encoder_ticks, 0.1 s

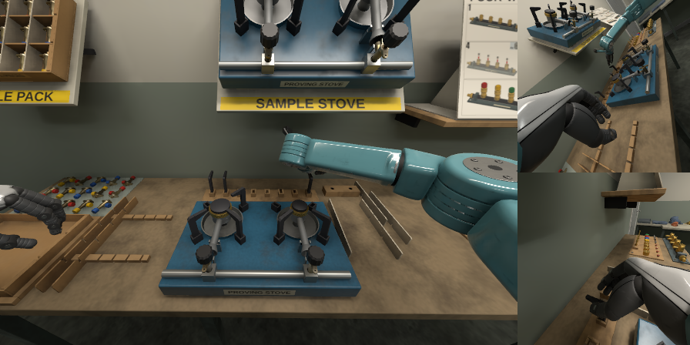R joints 108 18 -97 76 44 -98 156, 719 -180 124, 64 5 -76, 8 -100 0, 27, tips 15 26 125, 21 67 126, 4 68 125. L joints 125 105 -90 117 124 -67 -36, 409 385 182, 17 -20 -97, -65 72 -26, 22, tips 15 -28 124, 21 -65 125, 5 -65 125. Torso joints 185. Base. Head 0 33. Camera 212 0 438, 84 0 -54, 0 -100 0
3282,2252,948,2915,2549,936,3820,27,15,26,125,21,67,126,4,68,125,3465,3243,1030,3382,3463,1285,1643,22,15,-28,124,21,-65,125,5,-65,125,185,0,0,2048,2048,2420

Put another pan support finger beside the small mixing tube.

3268,2230,946,2870,2544,925,3835,27,15,26,125,21,68,126,4,68,125,3465,3243,1029,3382,3463,1285,1643,22,15,-28,124,21,-65,125,5,-65,125,185,0,0,2048,2047,2421
